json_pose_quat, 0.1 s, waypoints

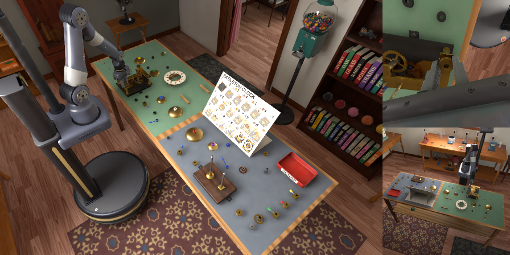R 369 151 105, 0 0 -100, -89 -45 0, 25. Base. Camera 1 -1084 1099, 38 52 -77, 80 -60 -1
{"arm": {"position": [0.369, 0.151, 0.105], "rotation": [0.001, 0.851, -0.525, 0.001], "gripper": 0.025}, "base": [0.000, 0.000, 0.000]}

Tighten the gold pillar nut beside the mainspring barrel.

{"arm": {"position": [0.368, 0.152, 0.106], "rotation": [0.002, 0.708, -0.706, 0.001], "gripper": 0.015}}
